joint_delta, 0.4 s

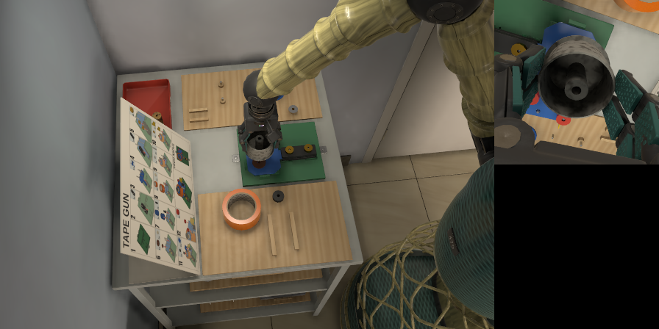R joints 151 -1 -16 121 16 -31 61, 613 -344 157, 1 0 -100, 100 4 1, 73. Torso joints 661. Base. Camera 682 320 1286, -2 -46 -89, -100 7 -1

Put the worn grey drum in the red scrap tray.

R475531483408457437450490 B500500500
